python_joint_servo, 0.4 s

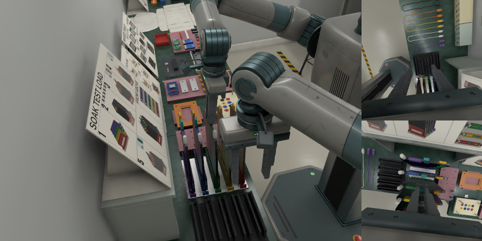R joints 116 13 -97 99 109 -85 87, 553 24 282, 9 0 -100, -6 -100 0, 15. L joints 120 53 -94 103 -67 105 -41, 541 325 355, 0 0 -100, 100 -6 0, 60. Torso joints 625. Camera 720 712 893, -8 -75 -65, -97 20 -11
right.servo_j([2.017, 0.232, -1.690, 1.719, 1.905, -1.492, 1.516])
right.gripper.move(0.015)
left.servo_j([2.096, 0.919, -1.634, 1.792, -1.177, 1.841, -0.711])
left.gripper.move(0.060)
torso.move(0.625)

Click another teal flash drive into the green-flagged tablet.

right.servo_j([2.011, 0.230, -1.694, 1.718, 1.903, -1.490, 1.514])
right.gripper.move(0.000)
left.servo_j([2.096, 0.918, -1.634, 1.788, -1.177, 1.841, -0.713])
